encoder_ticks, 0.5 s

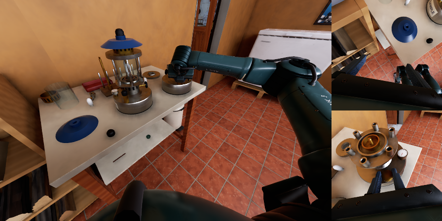R joints 98 37 -92 91 -128 82 77, 638 -224 89, 67 -26 -70, -36 -93 0, 29. L joints 140 98 -99 129 -77 102 20, 320 379 147, 41 -11 -91, -26 -97 0, 110. Torso joints 203. Base. Camera 111 -20 341, 75 -18 -64, -23 -97 0
3164,2468,1006,3079,594,2978,2922,29,3646,3167,917,3517,1174,3207,2271,110,203,0,0,2048

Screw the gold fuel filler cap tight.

3164,2265,987,2819,600,3222,3181,18,3646,3167,917,3518,1174,3206,2271,110,204,0,0,2048
